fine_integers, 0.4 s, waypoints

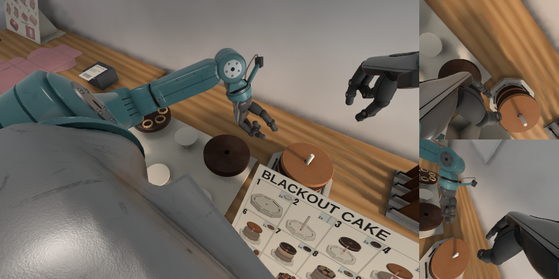R 501 119 1197, 0 0 -100, 58 82 0, 16, tips 15 25 125, 15 69 125, 7 43 75. L 444 257 1032, 33 -83 -44, 17 -41 90, 22, tips 15 -21 124, 15 -73 125, 7 -43 74. Base. Head 52 52. Camera 79 59 1485, 38 48 -79, 79 -62 0
50090,11878,119695,9525,29931,51,1647,1509,2461,12451,1497,6886,12539,663,4331,7465,44397,25748,103173,19974,3915,2359,2229,1519,-2087,12405,1538,-7307,12544,666,-4323,7399,0,0,0,9048,9086

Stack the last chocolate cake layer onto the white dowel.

50040,11887,119676,9525,29924,43,1633,1532,2523,12449,1500,6902,12488,659,4331,7476,32192,35176,102653,17779,6538,4745,2234,1534,-2076,12404,1538,-7319,12542,665,-4345,7329,0,-2,0,9040,9086
